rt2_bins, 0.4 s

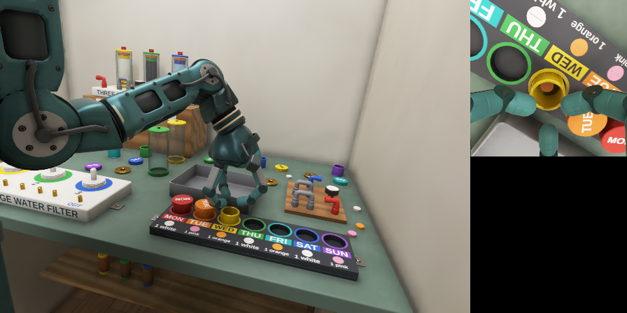R 297 -198 51, 0 0 -100, -6 100 0, 27, tips 0 -22 137, 19 11 137, -19 11 137. Base. Camera -192 -297 317, 93 18 -31, 22 -97 9

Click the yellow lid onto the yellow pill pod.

0 132 131 139 128 128 128 208 128 128 128 128 128 128 128 128 128 128 128 128
